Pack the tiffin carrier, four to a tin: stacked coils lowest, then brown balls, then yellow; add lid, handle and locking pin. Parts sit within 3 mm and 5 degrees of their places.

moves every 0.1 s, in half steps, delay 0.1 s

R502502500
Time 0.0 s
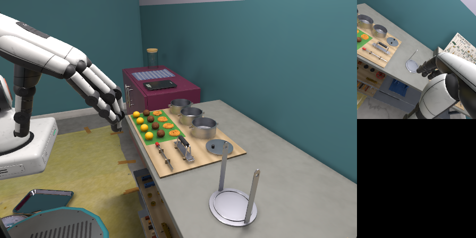C527 R448545344500600501595499530136t521485675i530648677m506649678r482650673l460647646e353467407

B504497500
B514488500
B526478500
R506506496 B535470500
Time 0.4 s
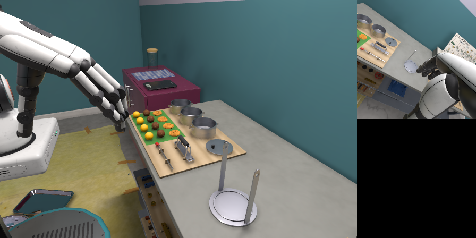C527 R452545342501600500595499530136t521484675i530648677m506649678r482650673l460647646e356467406

B537467500
B535469500
B527476500
B516486500
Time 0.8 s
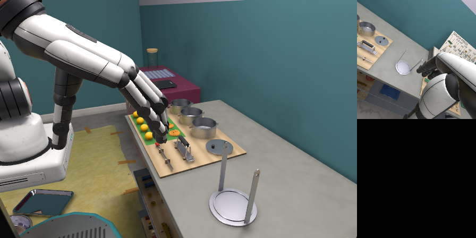C527 R472546333500600501595499530136t521484675i530648677m506649678r482650673l460647646e374467397

hold
hold
hold
hold
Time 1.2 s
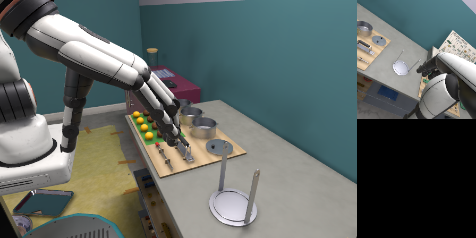C527 R475546332500600501595500530136t521484675i530648677m506649678r482650673l460647646e379467395

hold
Rm500498500
Ri497500500m500479499r500489502l500498501
Ri494500500m500443482r500447494l502472509
Ri493500499m502424449r502413457l508428497
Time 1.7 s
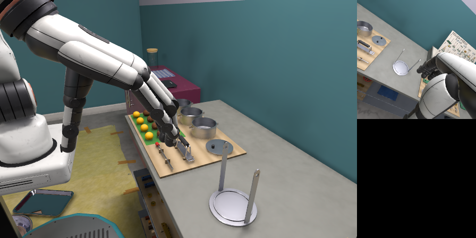C527 R475546332500600501595499530135t521485675i528648677m506634677r482641674l460644647e379467395

Ri495500499m503442434r504428428l510414458
Rm503474451r502467438l506445433
Rm501494479l502484452
Rm500499494r501500494l500501478
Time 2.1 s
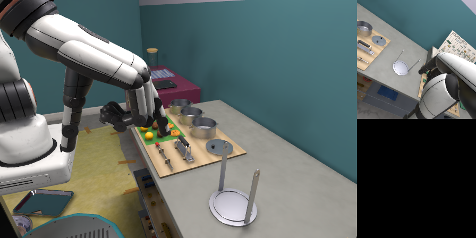C527 R475546332500600501595499530099t521484675i522648676m509562609r485556602l469553597e379467395

Rm500500498r501500497
Rr500500497l500501496
Rr500500497l501501498
Rr500500497
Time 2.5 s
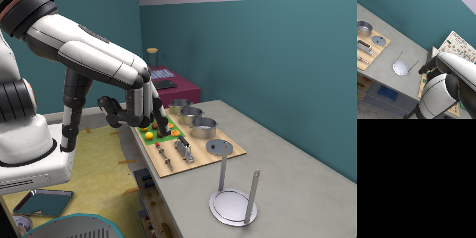C527 R475546332500600501595499530099t521484675i522648676m509562606r486556597l469555586e379467395

R500502504t500503501i500490502r500501497
R507506518500502500500t500508501i500484502l500500499
R516510535500506500500t500511501i500483501
R526516562500510500500t500512500i500487500r500500499
R533522582500512500500t500512500i500487500
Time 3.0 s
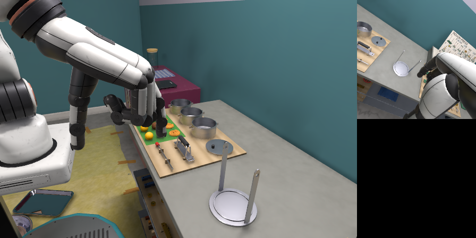C527 R476547336500600501596500528083t522493677i522632678m509562606r486557594l470556585e378467397

R536524594498514498500t500513500i500486500
R536526600498516498500t500513500i500487500
R532526602500516496500t500512500i500488500
R530526602500514496500t500511500i500488500
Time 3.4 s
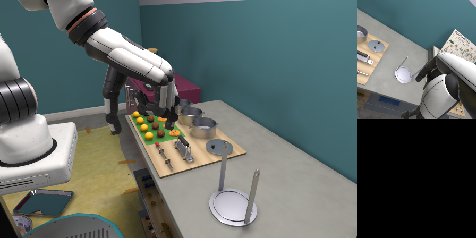C527 R484552355499600500598501518058t522509677i522615678m509562606r486557594l470556584e370467402

R530526604500514496500t500511500i500488500
R528526604500516496500t500511500i500490500
R524526606502516496500t500510500i500496500
R520524603502514496500t500510500i500497500
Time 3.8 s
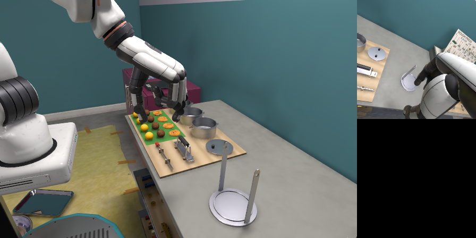C527 R490557377499600500600501506037t522523677i522600678m509562605r486557594l470556584e363468402

R516526599502514498500t499505500i499500500
R514524597500514498500t500504499i500492499m500500499r500500499l500500499
R512524593500512496500t500501500i499498500m500501500r499500500l501500500
R508524593502512496500t500504500m500500501r499500500l500500501
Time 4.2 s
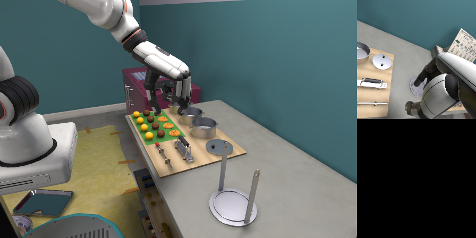C527 R494562398500600500600500495027t521532676i522597678m509562605r486557594l470556584e362468397

R506526597502514498500m500500501r500500501
R506526601502514500500t500505499i500495499m500500499r500500499l501500500
R504528606502514500500t501513497i502485496m500500496r500500496l501501496
R501528608502516498500t500500501i500501500m500500501r500500499l501500500
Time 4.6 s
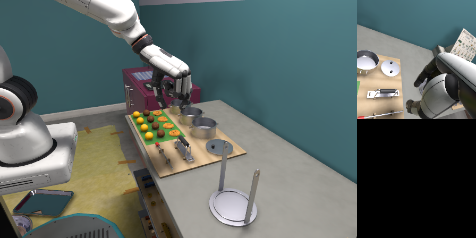C527 R495567418501600499599499485022t521536676i521596678m509562605r486557594l470556585e368467394

R500526606504516498500m500500502r500500501
R497528608504516500500
R496528606502514500500t500498500l500500501
R496526598502514500500
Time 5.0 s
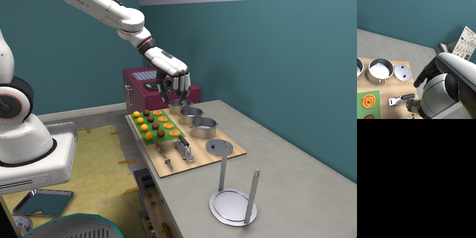C527 R495573442501600500596499472021t521537677i522596678m509562606r486557594l470556584e380467398

R497524586502512500500
R498518562502508500500
R498512538502504500500
R499504516
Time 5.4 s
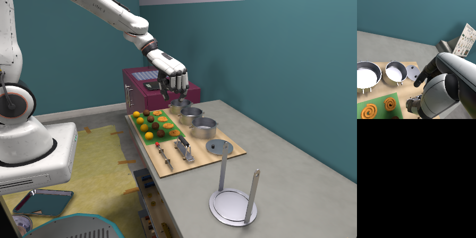C527 R494578460502600499593498463022t521536677i522596678m509562606r486557594l470556585e390468407

hold
hold
hold
hold
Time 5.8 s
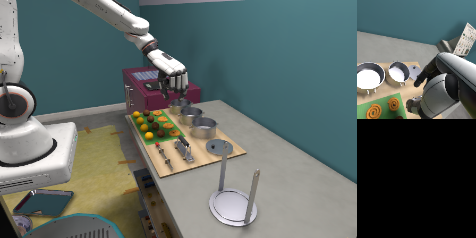C527 R494578462501600500593499463022t521536677i522596678m509562606r486557594l470556585e391469409

hold
R498502498
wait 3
R500508498e500506500
R500520498e500518500
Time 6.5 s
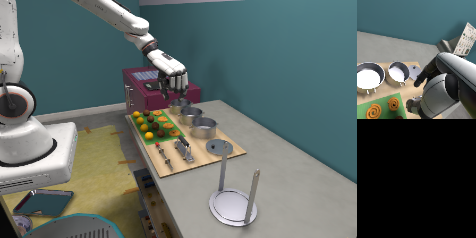C527 R494578462501600500593499463022t521536677i522596678m509562606r486557594l470556585e391468408

R498536500e500532500
R498548500e502540502
R498554500e504542502
R500548500e502542502
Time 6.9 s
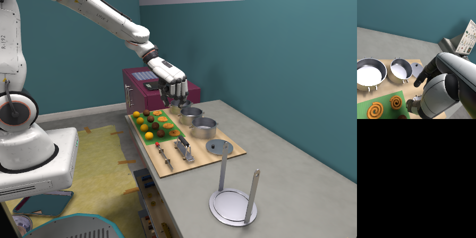C527 R494586462501600500593499463022t521536677i522596678m509562606r486557594l470556585e391474409

R498542500e500542500
R498542498e500540500
R498538498e498538498
R500540500e500540500
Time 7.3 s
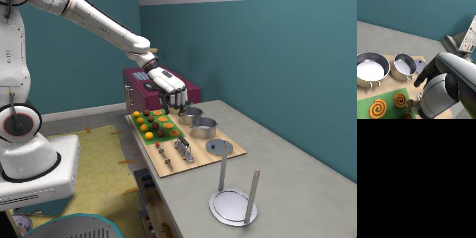C527 R494596461501600500593499463022t521536677i522596678m509562606r486557594l470556585e392483409

R500540500e500540500
R500542500e500540500
R498536498e498540498
R498526500e494538496
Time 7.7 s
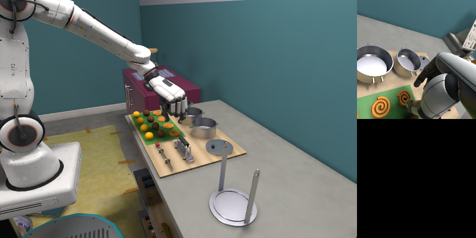C527 R494604462501600500593499463022t521536677i522596678m509562606r486557594l470556585e392492409

R500514500e496524496
hold
hold
hold
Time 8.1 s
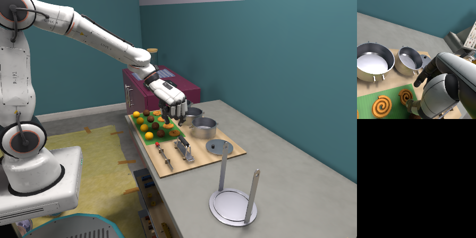C527 R494606462501600500593499463022t521536677i522596678m509562606r486557594l470556585e391497408

hold
R500516500
R502532500
R504538498
R504536498
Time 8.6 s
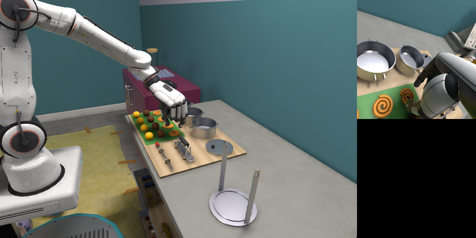C527 R495610462501600500593499463022t521536677i522596678m509562606r486557594l470556585e392498409

R502530500500500500500
R500524500
R500512500500500500500
R498506500
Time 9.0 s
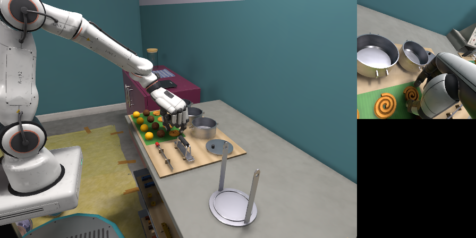C527 R495616462501600500593499463021t521536677i522596678m509562606r486557594l470556585e395498412

hold
Rt500502500i500498500
Rt500504500i500496500
hold
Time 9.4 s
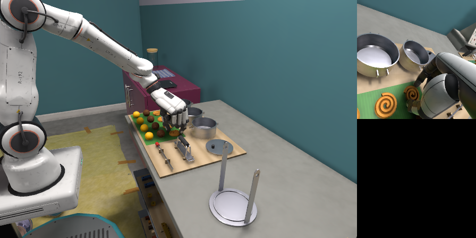C527 R495616462501600500593499463020t521538676i522595678m509562605r486557594l470556585e395498412

Rt500504500i499501500
Rt500504500
Rt501505500i500501500
Rt500505500
Rt500506500
hold
Rt501507499
Rt501507499
hold
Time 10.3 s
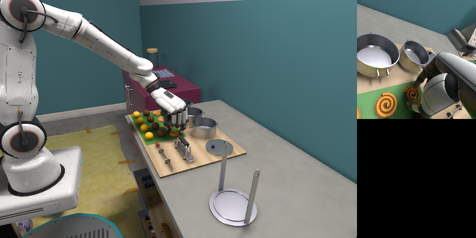C527 R495616462501600500593499463017t521541677i522596678m509562606r486557594l470556585e395498412

Rt500505500
Rt500504500
Rt500502499i500497499
R500508498t501505498i501494499m500500496r500501497l501500497
Rt501507498i501493499m500499495r500500496l501501496
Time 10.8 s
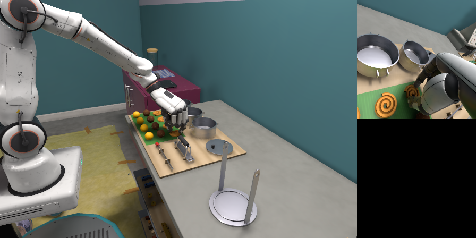C527 R495616462501600500593499463011t521546677i522594678m509562605r486557594l470556585e395498412

Rt501507498r500500496
Rm500500495r500500496l501501496
Rm500500495r500500496
Rm500500496r500501496l501501497
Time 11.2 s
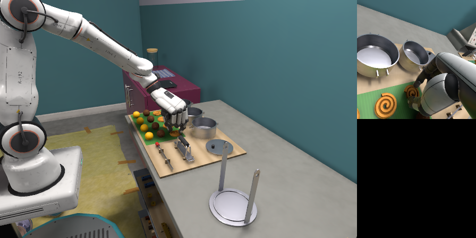C527 R495616462501600500593499463011t521545676i522593678m509561599r486557588l470557579e395498412

Rt501510498i500492498m500500496r500501496l500501497
R498504498t502519494i502483495m500501496r500501496l500501497
R498502498t503523493i503479494
Rt502515495i502485495m500500502r500500501l501499501
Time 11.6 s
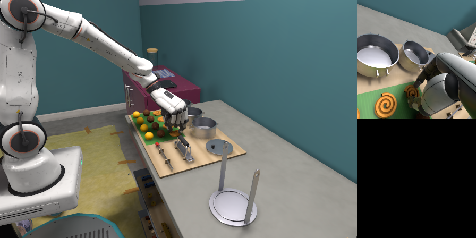C527 R495616462501600500593499463010t521546676i522593678m509562593r486558583l470558575e395498412

Rt500501499i500496499m500497505r500499503l500499502
Rt500491500i499503500m499500510r500499508l501498508
Rt500489501i499505501m499501508
Rt500488501i499506501r500500505l500499506
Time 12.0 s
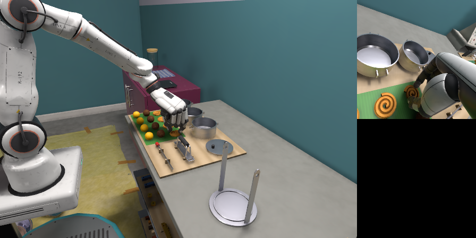C527 R495616462501600500593499463013t521543676i522593677m509561601r486556589l470556581e395498412

Rt500492501m500500503r500500503
Rt500499500m500500503
R500498500r499501501
R500490500m500501501
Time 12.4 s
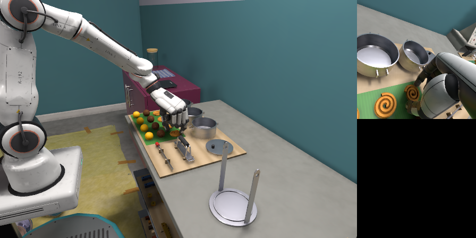C527 R495616462501600500593499463024t521534677i521599678m509561605r486556593l469556584e395498412

R500480500t500501500i500499500
R498476500t500501500i500498500l501500500
R498480500
R498488500
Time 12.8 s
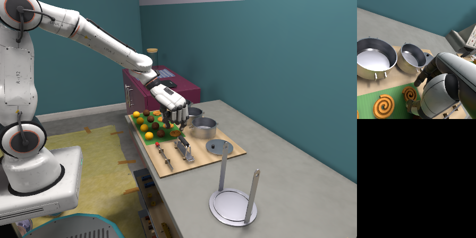C527 R495611462501600500593499463023t521536677i521598678m509562605r486557593l470556585e394498410

hold
hold
hold
R504516496
R508528494
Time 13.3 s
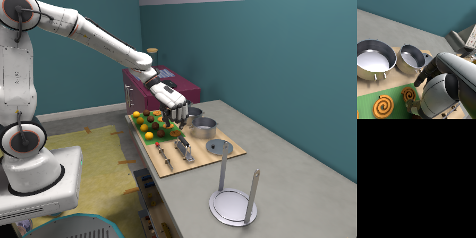C527 R495610462501600500593499463022t521536677i522597678m509562605r486557593l470556585e393498410

R506532496
R502524498
R500516498
hold
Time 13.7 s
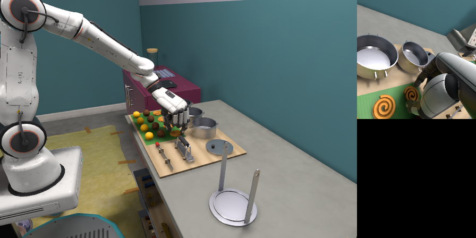C527 R497616461501600500593499463022t521536677i522597678m509562605r486557593l470556585e396499412

hold
Rt500502500i500496500
Rt500505500i500493500
hold
Rt500505500i500498499
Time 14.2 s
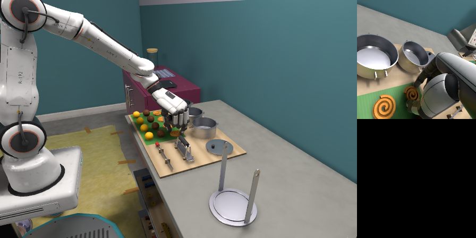C527 R497616461501600500593499463020t521537677i522594679m509562605r486557593l470556585e396499412

Rt500506500
Rt500507499
Rt500507499
Rt500507499i499501500
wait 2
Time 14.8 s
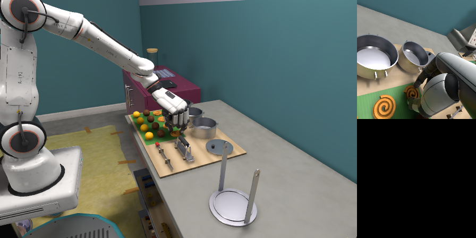C527 R497616461501600500593499463012t521544677i521593678m509562606r486557593l470556585e396499412

Rt501501500i500499500
Rt501505499i501495499m500500497r500500498l500500498
Rt501507498i501493498m500499495r500500496l501500496
Rr500500496
Rm500500495r500500496l501501496
Rm500500495r500501496l501501496
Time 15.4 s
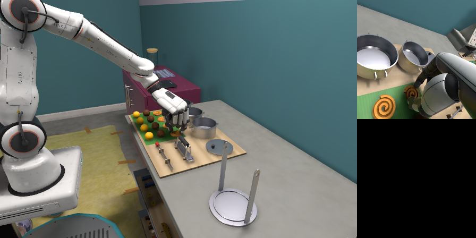C527 R497616461501600500593499463012t521544676i522592677m509561601r486557589l470556581e396499412

Rr500501496
Rt501510498i501492498m500500496r500501496l500501497
R498504500500500500500t502518495i502483496m500500496r500501496l500501497
R500502500t503523493i503479494r500501498
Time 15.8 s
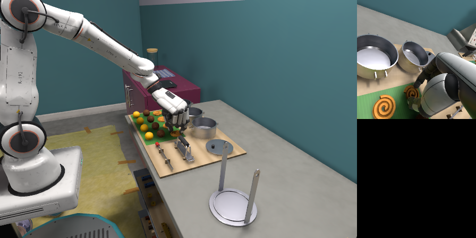C527 R497616461501600500593499463012t521544676i522592677m509562595r486558584l470558576e396499412

R500502498t502515496i502485496m500500501r500500501l501499501
Rt501502499i500497499m500500503r500498504l500500504
Rt500493500i499506500m499500510r500499508l500499505
Rt500491500i499507500
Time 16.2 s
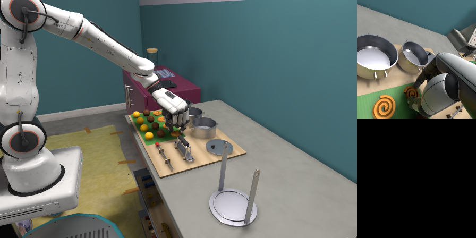C527 R497616461501600500593499463010t521544676i522590677m509561596r486557586l469558578e396499412

Rt500490501i499508501r499501505l500499502
Rt501492501i500502501m500500503r500500503l500500502
Rt501496500m500501503l500500502
R498500500t500501500i500498500l501500502
